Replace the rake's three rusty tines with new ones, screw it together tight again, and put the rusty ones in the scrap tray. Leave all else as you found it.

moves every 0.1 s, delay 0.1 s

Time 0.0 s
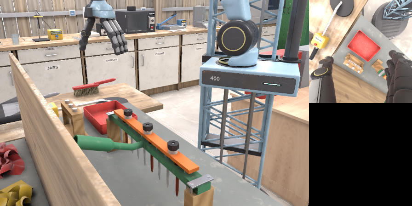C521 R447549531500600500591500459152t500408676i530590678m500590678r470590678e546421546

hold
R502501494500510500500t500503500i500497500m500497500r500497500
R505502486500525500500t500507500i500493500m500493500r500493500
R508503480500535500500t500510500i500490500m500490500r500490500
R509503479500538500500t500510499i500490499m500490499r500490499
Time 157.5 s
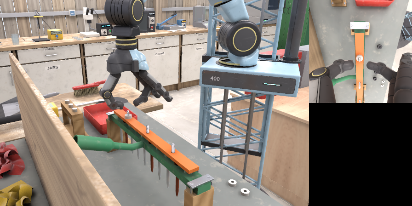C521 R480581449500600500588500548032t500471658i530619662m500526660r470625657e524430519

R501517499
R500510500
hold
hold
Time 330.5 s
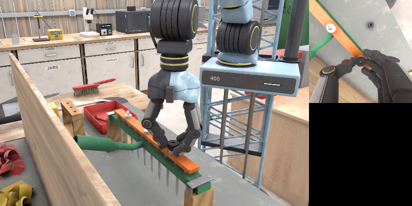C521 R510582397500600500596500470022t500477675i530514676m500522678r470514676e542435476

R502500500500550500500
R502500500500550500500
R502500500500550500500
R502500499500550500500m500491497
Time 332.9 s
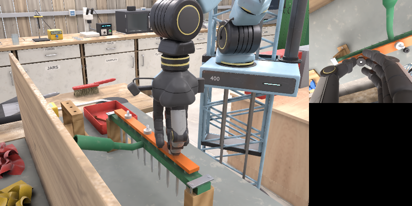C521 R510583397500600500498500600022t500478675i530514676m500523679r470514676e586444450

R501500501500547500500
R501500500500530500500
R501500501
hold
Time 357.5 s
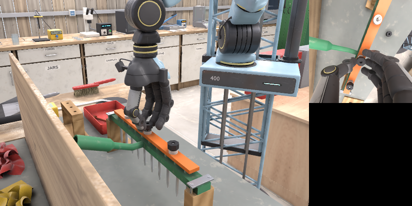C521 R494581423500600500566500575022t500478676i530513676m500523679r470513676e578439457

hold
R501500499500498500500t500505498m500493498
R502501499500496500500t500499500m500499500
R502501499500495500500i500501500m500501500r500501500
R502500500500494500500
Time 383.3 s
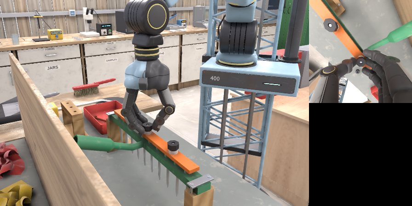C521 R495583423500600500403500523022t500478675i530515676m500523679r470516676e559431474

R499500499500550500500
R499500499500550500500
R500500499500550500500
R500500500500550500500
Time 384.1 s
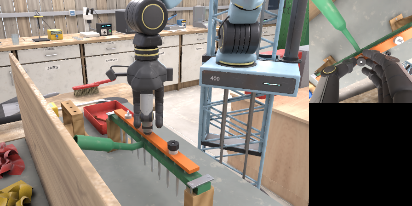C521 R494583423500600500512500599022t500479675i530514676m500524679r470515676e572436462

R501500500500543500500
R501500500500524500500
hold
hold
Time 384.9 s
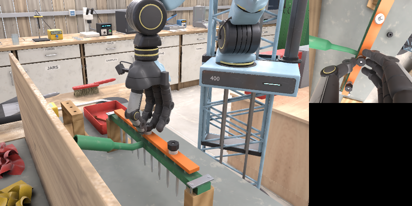C521 R494583423500600500564500577022t500478676i530513676m500524678r470514676e578440456

R501500500500485500500i500502500m500501500r500502500
R501500501500475500500t500499500m500501500
R500500501500463500500t500498500i500503500m500502500r500503500
R500500500500454500500t500494500i500508501m500506500r500508501
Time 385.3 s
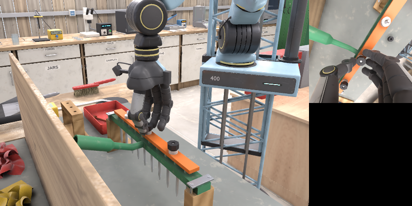C521 R495583423500600500547500588026t500476676i530515676m500525679r470516676e576438458

R500500500500451500500t500491499i500512501m500506499r500511501
R500499500500451500500t500493499i500511501m500504499r500510501
R499499501500450500500t500497500i500508501m500501500
R500499500499450500500m500499500r500503501
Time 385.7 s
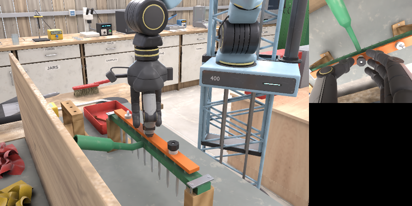C521 R495583423500600501480499598039t500469675i530525677m500531678r470526677e569435464

R500500500499450500500r500502501
R500500500500451500500
R500500500500451500500m500499500
R500500500500450500500
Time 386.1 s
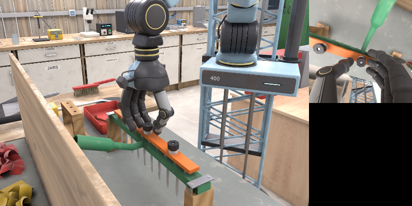C521 R495583423500600500420500560039t500468676i530529678m500530678r470529678e562432471

R500499501500450500500
R500499501500451500500
R500500500500460500500
R500500500500478500500
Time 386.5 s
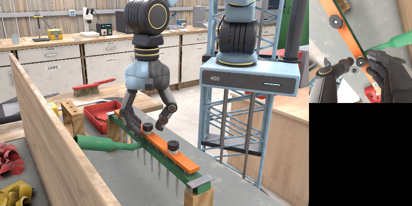C521 R495582423500600500400500491038t500468676i530529678m500530678r470529678e556430476

hold
hold
hold
R500500500500502500500t500503500i500498500m500497500r500496500
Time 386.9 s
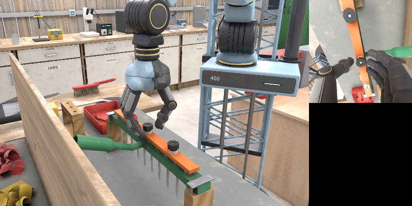C521 R495582423499600500404500472038t500468676i530529678m500530678r470529678e555430477

R500500500500503500500t500506500i500494500m500494500r500493500
R500500500500504500500t500509500i500491500m500491500r500490500
R500500500500504500500t500511500i500489500m500489500r500489500
R500500500500504500500t500506500i500496500m500495500r500494500
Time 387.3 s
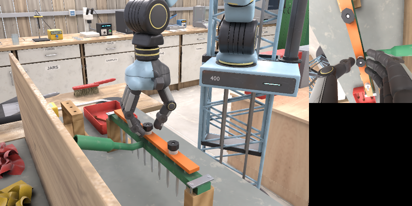C521 R495582423499600500403500475028t500473676i530524678m500524678r470523678e555430477

R500500500500505500500t500499500i500496500m500501500r500495500
R500501500500514500500t500505498m500495498r500498499
R500501500500524500500t500516494i500493498m500489497r500493497
R500500500500536500500t500525489i500489496m500484495r500489495
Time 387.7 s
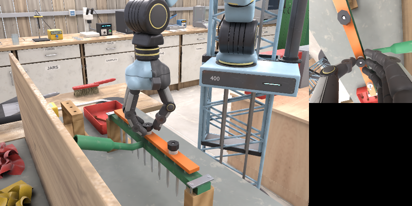C521 R495582423499600500401499486024t500476676i530518678m500523679r470516678e556430476

R499500500499545500500t500526488i500489495m500482494r500489495
R499500500499549500500m500480493r500492497
R498499501500550500500i500497499m500479493
R499500501500550499500t500523490
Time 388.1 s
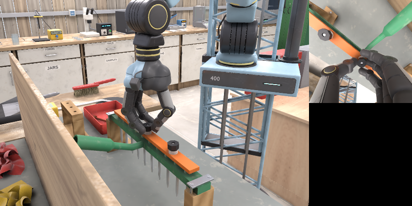C521 R495583422499600500410500544021t500481675i530506673m500525679r470504673e561431472

R499500501500550499500
R499499502500550499500t500522490m500477492
R499499502500550500500
R501500501500482500500
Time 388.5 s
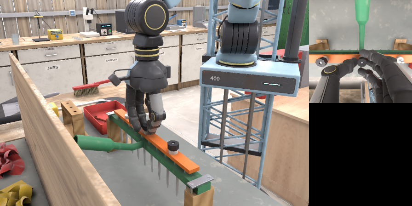C521 R495583422500600500461500592022t500481675i530506673m500526679r470503673e566434467

hold
Ri500499500m500474492
hold
hold
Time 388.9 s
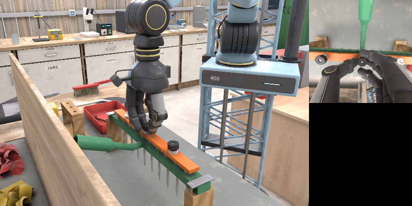C521 R495583422500600500447500585021t500482675i530505673m500526679r470503673e565433468

R500500500500500500500
hold
Rt500520492m500473491
hold
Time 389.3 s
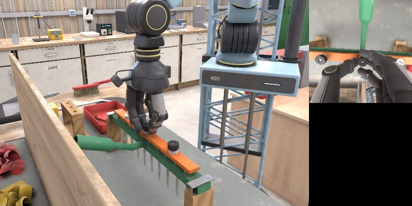C521 R495583422500600501448499585021t500483674i530505673m500527680r470503673e566433467

Rt500512495m500483495
Rt500502499m500497499
Rt500500499i500501500m500501500r500501500
Rt500499499
Ri500502500r500502500
Rt500499500i500502500m500501500r500502500
Rt500496500i500505501m500504500r500505501
Rt500491501i500514503m500506499r500515503
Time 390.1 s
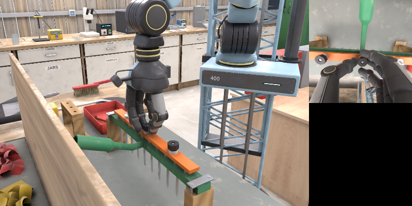C521 R495583422500600501447499585026t500480675i530507673m500530680r470505673e565433468

Rt500487501i500519504m500505498r500521504
Rt500491501i500516503m500501498r500518504
Ri500511502m500498499r500512503
Rm500497500
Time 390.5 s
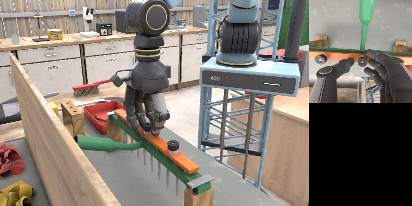C521 R495583422500600501447499585041t500469676i530525677m500534678r470525677e565433468

R500496500m500497500
R499487500m500497500
R499477504499493500500i500501500r500501500
R501471514499476500500
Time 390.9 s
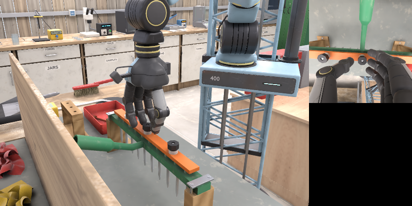C521 R495579422500600500447500585038t500469676i530529678m500530678r470528678e566432469

R504472525500462500500
R506480533500457500500
R507490537501456500500
R507496539501457500500
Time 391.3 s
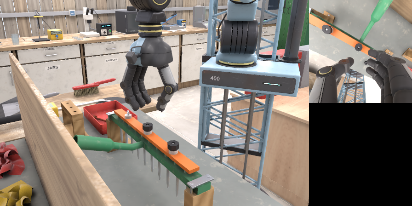C521 R497570433500600499411500546038t500469676i530529678m500530678r470529678e566425485

R507499540501458500500
R507504538500459500500
R506511533500460500500
R505516530501461500500
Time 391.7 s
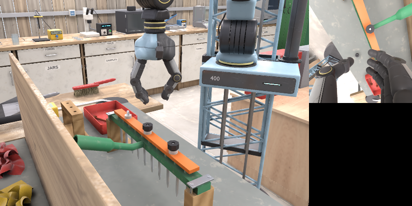C521 R500570449499600499401499486038t500469676i530529678m500530678r470529678e566420499

R505525528501469500500
R505536527501480500500
R504547522501490500500
R503553515500496500500
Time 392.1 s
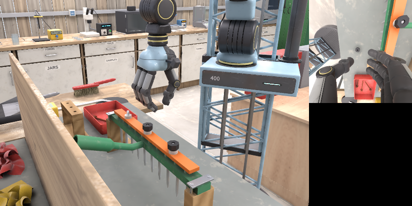C521 R502582461500600500414500449038t500469676i530529678m500530678r470529678e562420500

R502553510
R501551507
R500542504
R500531501
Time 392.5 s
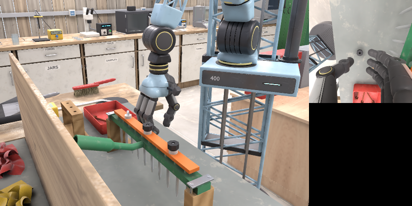C521 R503604465500600500415500447038t500469676i530529678m500530678r470529678e548428487

R500517500
hold
hold
hold
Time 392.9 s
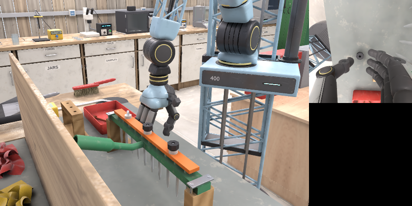C521 R503611465500600500415500448038t500469676i530529678m500530678r470529678e540433482

hold
R501507500500510500500
R501514501500519500500
R501518501500516500500
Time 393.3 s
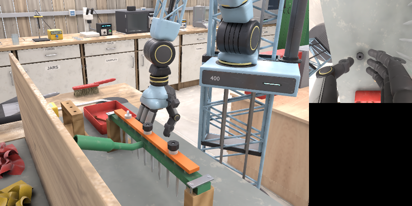C521 R503613465500600500410500456038t500469676i530529678m500530678r470529678e539433481

R501517501500507500500
R501514501500502500500
R500512500
R500507499
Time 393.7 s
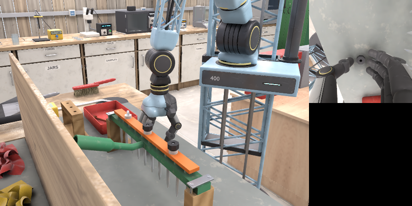C521 R503619465500600500406500466038t500469676i530529678m500530678r470529678e534438477

R500502500
hold
hold
Rt500502500i500499500m500498500r500498500
R500500500t500505500i500495500m500494500r500494500
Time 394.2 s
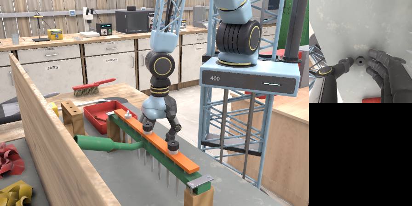C521 R503620465500600500406500466038t500469676i530529678m500530678r470529678e532439477

Rt500508500i500492500m500491500r500491500
Rt500510500i500490500m500489500r500489500
Rt500505500i500495500m500494500r500494500
Rt500499500i500495500m500500499r500496500
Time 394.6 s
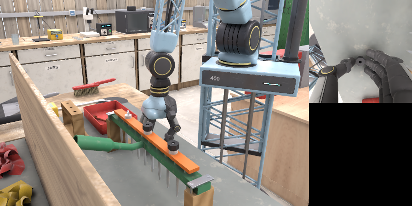C521 R503620465500600500406500466024t500475676i530522678m500522679r470521678e532439477

Rt500503499i500499500m500496499
Rt500508497i500498499m500494498r500497498
Rt500512496i500497499m500491498r500496498
Rt500512496i500496498m500491497r500496498
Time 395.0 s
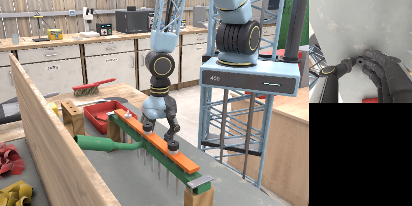C521 R503620465500600500406500466023t500476676i530518678m500522679r470517678e532439477

R500499500i500497499m500490497
R500490500
R500479500m500488496r500499500
R500465500m500487496r500499500
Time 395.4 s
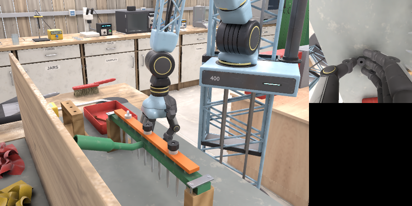C521 R503619465500600500406500466022t500479675i530515676m500524679r470513676e533438477

R500457500500497500500
R500458500500486500500
R501464501501472500500
R500469500501459500500
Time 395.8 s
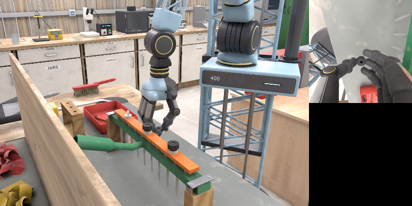C521 R503603465499600499409499458021t500479675i530515676m500524679r470512676e548428486

R499470499501451500500
R498471499500448500500
R497472499500449500500
R497473498501451500500
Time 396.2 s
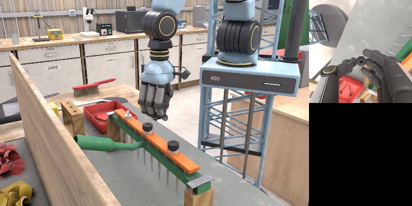C521 R503590465500600499454499411021t500479675i530515676m500524679r470512676e554422499

R497473497501453500500
R495475496500454500500
R493477496500455500500
R492478494501456500500
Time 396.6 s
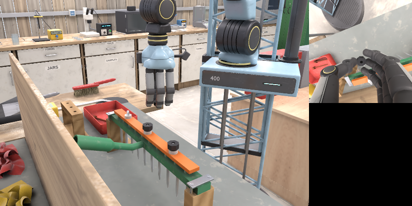C521 R502579464500600500523500403021t500479675i530515676m500524679r470512676e559419509

R490479491501456500500
R488481490500456500500
R485486488500456499500
R483491486500457500500
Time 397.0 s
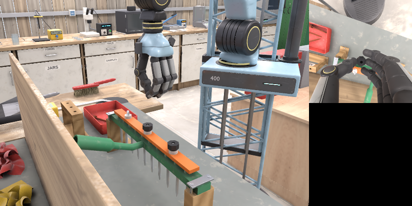C521 R498570460500600500577500436021t500479675i530515676m500524679r470512676e561418512

R481496485500457500500
R481498486500457500500
R481501485500456500500
R481504484500456501500t500508498i500499500m500486496
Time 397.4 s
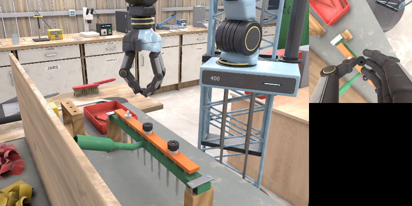C521 R490567455501600500600499494021t500479675i530515676m500524679r470512676e555420510

R481506485500456501500
R484508488500463501500
R490509492500476500500
R495511495500487500500e482506502
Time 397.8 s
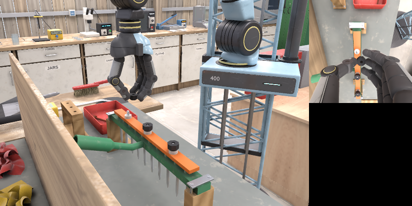C521 R482570448500600501586500552022t500479676i530514676m500524679r470512676e546423506

R496509497499492500500e481505508
R497505499499496500500t500509497m500485495r500499500e488503507
hold
hold
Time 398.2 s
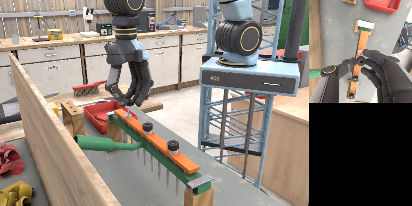C521 R480573447501600500577499564021t500479676i530514676m500524679r470512676e539425508

hold
R499501501
R499502502
R498504502e494501503
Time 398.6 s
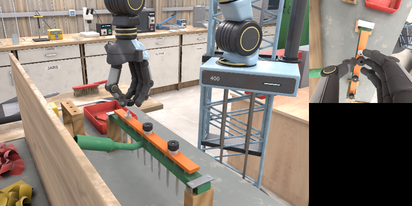C521 R480573447500600500577500564021t500479676i530514676m500524679r470511676e539425508

R497505503e491502505
R498505503e491502505
R498505502e493502504
R498505502e493503503
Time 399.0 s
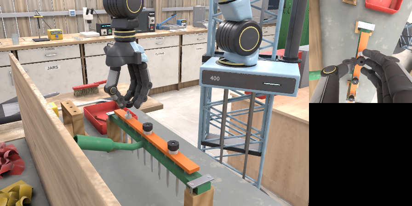C521 R479575448500600500577500564021t500479676i530514676m500524679r470511676e536426509

R498505502e493503504
R499505501e493502504
R500505500e492503503
R500506500e492503502
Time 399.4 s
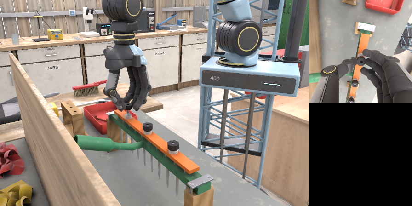C521 R479577449500600500577500563021t500479676i530514676m500524679r470511676e533427511

R500506500e492503503
R500506500e493503503
R500505500e493503503
R500505500e494503503
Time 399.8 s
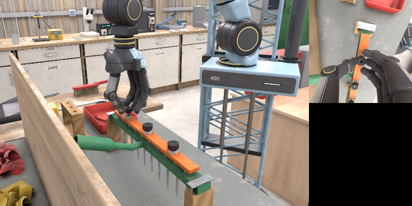C521 R479580449500600500577500564021t500479676i530514676m500524679r470511676e530428512

Re496501502
R500499500
R500500500
hold
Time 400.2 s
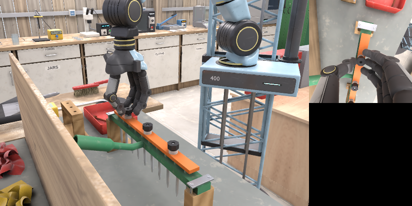C521 R479581448500600500577500564021t500478676i530514676m500523679r470511676e528429512

hold
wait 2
R500500501500513500500
R500500501500528500500
R501500501500539501500
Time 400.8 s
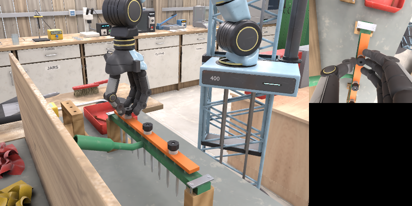C521 R479581448501600500581499558021t500478676i530514676m500523679r470511676e529429512

R501500501500545501500
R501500501500548500500
R501500501500549500500
R502500501500549500500
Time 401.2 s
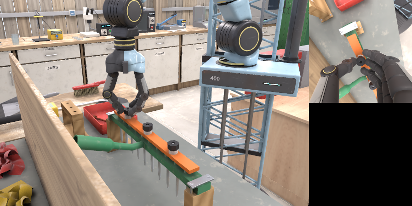C521 R479581449500600500600500500021t500477676i530514676m500522679r470511676e533428508

R502500501500548500500
R502500500500548500500
R502500500500548500500
R502500500500549500500
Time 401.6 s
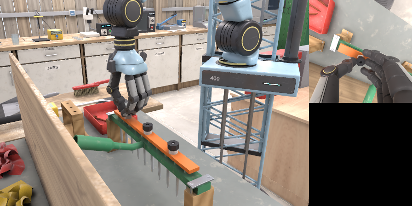C521 R479581449500600500576500435021t500477676i530514676m500522679r470511676e537427503

R503500500500549500500
R503500499500548500500
R503500499500548500500
R502500499500548500500
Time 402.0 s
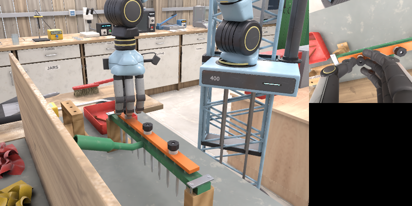C521 R479581449500600500516500401021t500477676i530514676m500522679r470511676e540426499

R502500499500549499500
R502500498500549499500
R502500498500548500500
R502500498500548500500
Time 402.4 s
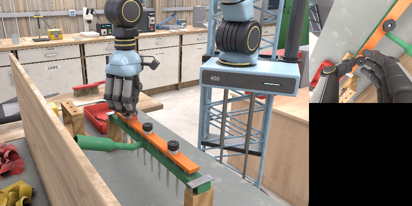C521 R479581449500600500448500414021t500477676i530514676m500522679r470511676e543427495

R502500498500548500500
R502500498500548500500
R502500498500549500500
R501500498500549500500
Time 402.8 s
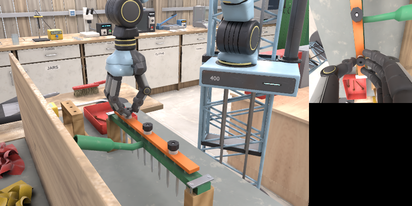C521 R479581449500600500405500468021t500477676i530514676m500522679r470511676e547427490

R501500498500548500500
R501500498500548500500
R500500498499548500500
R500500498499549500500
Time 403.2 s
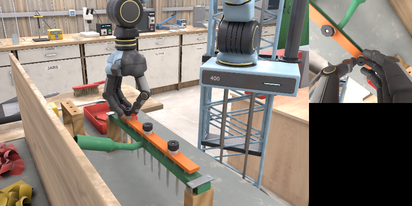C521 R479581449500600500407500537021t500478676i530514676m500523679r470511676e551428485

R500500499500549500500e512505482
R500501499500550499500
R501500499500550499500
R500500500500550500500
